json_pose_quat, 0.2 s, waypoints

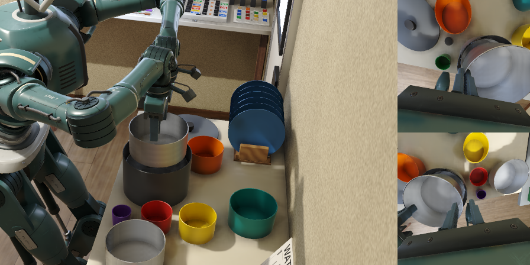R 373 -135 254, 0 0 -100, 0 -100 0, 26. L 374 31 205, 0 -2 -100, 0 -100 2, 4. Base. Camera 518 -1336 1081, -2 83 -56, 99 8 8
{"right": {"position": [0.373, -0.135, 0.254], "rotation": [0.001, 1.000, -0.001, -0.001], "gripper": 0.026}, "left": {"position": [0.374, 0.031, 0.205], "rotation": [0.009, 1.000, 0.000, 0.002], "gripper": 0.004}, "base": [0.000, 0.000, 0.000]}

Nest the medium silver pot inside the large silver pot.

{"right": {"position": [0.372, -0.136, 0.214]}, "left": {"position": [0.376, 0.029, 0.184], "rotation": [0.018, 1.000, 0.000, -0.005], "gripper": 0.000}}
